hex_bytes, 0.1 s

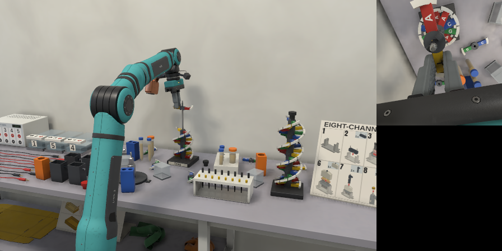R -54 308 1580, 14 99 -7, -43 -1 -91, 13. Base. Camera 590, 0 25 97, 100 1 0

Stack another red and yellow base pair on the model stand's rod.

7DD7FD8FF800800800FFF800800800
